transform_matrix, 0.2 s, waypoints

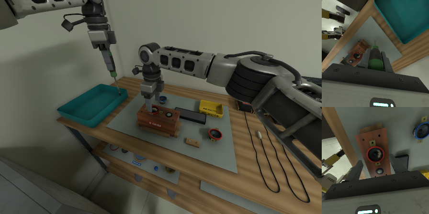R 510 37 991, 0 -1 -100, 93 -36 0, 76. L 567 210 1143, 1 -1 -100, 97 23 1, 29. Base. Head 0 40. Camera 125 1 1294, 77 1 -64, 1 -100 0
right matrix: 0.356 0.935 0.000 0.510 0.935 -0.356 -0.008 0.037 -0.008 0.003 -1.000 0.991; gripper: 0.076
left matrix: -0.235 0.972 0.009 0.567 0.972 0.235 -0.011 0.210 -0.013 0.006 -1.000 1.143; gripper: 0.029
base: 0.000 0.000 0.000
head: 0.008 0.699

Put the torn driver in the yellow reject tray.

right matrix: 0.356 0.934 0.008 0.512 0.934 -0.356 -0.005 0.038 -0.002 0.010 -1.000 0.985
left matrix: -0.234 0.972 0.009 0.567 0.972 0.234 -0.011 0.210 -0.013 0.006 -1.000 1.143; gripper: 0.000
